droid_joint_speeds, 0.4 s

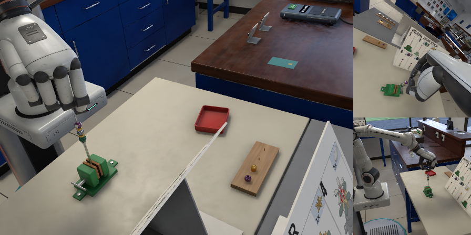R joints 25 -19 120 -1 47 -29, 504 -158 210, 4 -1 -100, 97 -25 4, 0, tips 25 51 155, 26 78 157, 9 64 89, -14 60 80, -31 60 72. Torso joints 409. Camera 992 -451 579, -49 62 -61, 82 57 -8

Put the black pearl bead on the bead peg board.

[-0.34, 0.20, -0.23, -0.33, 0.00, 0.52, 1.00, 0.000, 0.000, 0.000, 0.000, 0.000, 0.000, 0.000, 0.000, 0.000, 0.000, 0.000, 0.000, 0.000, 0.000, 0.000, 0.000]
